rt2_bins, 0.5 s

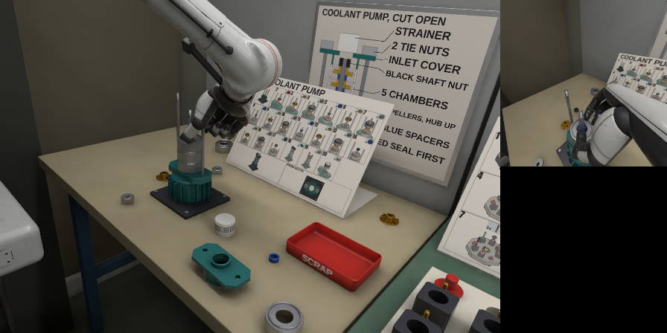R 533 -81 167, -29 51 -81, 87 49 0, 14, tips 25 42 154, 24 92 157, 9 61 104, -14 57 93, -30 56 84. Base. Camera 46 -711 457, 68 61 -41, 69 -72 7

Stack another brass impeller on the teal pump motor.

0 128 128 188 128 128 128 229 128 128 128 128 128 128 128 128 128 128 128 128 128 128 128 128 128 128
